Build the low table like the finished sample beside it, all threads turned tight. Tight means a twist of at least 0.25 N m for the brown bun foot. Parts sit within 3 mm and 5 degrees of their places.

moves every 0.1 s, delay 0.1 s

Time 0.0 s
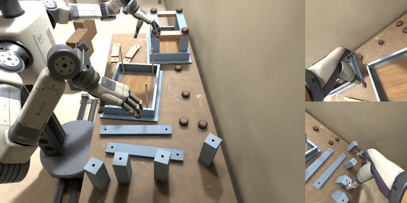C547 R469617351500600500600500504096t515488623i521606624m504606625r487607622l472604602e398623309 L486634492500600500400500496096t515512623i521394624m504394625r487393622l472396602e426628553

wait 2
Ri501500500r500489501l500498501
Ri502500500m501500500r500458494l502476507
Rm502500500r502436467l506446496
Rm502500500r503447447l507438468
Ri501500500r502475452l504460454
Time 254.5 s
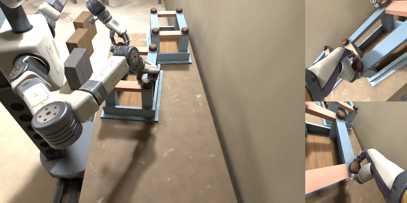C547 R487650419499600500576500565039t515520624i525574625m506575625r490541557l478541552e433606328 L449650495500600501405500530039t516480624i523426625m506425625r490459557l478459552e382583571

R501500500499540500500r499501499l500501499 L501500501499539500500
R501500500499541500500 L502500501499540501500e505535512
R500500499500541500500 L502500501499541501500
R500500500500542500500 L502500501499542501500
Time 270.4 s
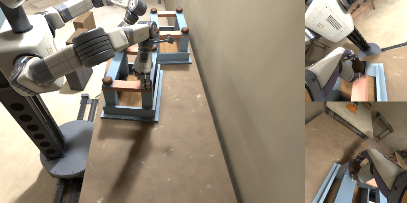C547 R488650419500600500484500401039t515519624i524573625m506574626r490543556l478542551e452580378 L450650495500600500592500540039t514480624i524426626m505427625r490457556l478458551e415607556

R500500500500478500500t500497500i500502500m500503500 L500501501501477500500t500502500i499497500m500498500
R500500500500462500500t499496500i500504500m500505500e492492484 L500500501501462500500t501504500i499495500m500496500e475497523
R499500501500453500500t499495500i500506500m500506500r500499502l500499502 L499500501500453500500t501506500i500494500m500494500r500501502l500501502
R499499500500450500500r500499504l501498503 L499499501500449499500t501505500i500496500m501494500r500503504l501502503e462496531
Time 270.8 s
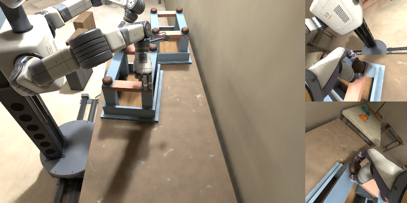C547 R488650419500600500516500401044t515516624i524575625m506576625r490543556l478542551e450578373 L450650496499600500574500567044t514482624i523423626m505424625r490457556l478458551e410607561

R499499500500450500500t500498500m501502500r500497505l501498506 L499499500500449499500i500499500r500502506l501502506
R500500499500450500500r500499506l500500504e484505458 L500500499499449499500m501499500r500501504l500501503e460492525
R499500500500463500500l500499503 L500500499499463500500r500500502
R499500500500483500500r500500504l500500502 L500499500499483500500m500501500r500500502l500500502
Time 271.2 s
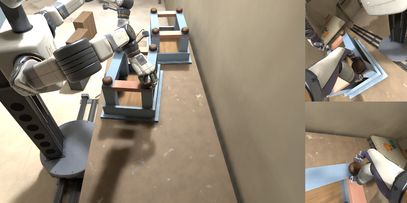C547 R488650419500600500579500439052t515513624i524580626m506581625r490540561l479540556e445579358 L449650496500600501509499600053t515487624i523419626m506419625r490459562l478460556e394605573

hold
R502501500500500500500r500500502l500500502 Lr500500502
Lr500500502l501500502
Rr500500501 Lr500500502
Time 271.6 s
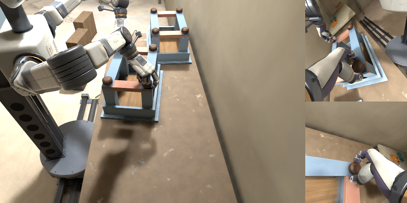C547 R488650420500600500587500452052t515513624i524580626m507581625r490540565l478540558e443580354 L450650496500600500494500600053t515487624i523419626m506420625r490459563l478460558e391604574

Rl501500501 Lr500500502
Rt500508500i500493500m500493500 Lt500493500i501507500m500507500
Rt500512500i500488500m500488500 Lt500488500i501512500m500512500
Rt500512500m500488500 L499500500t500488500i500512500m500511500
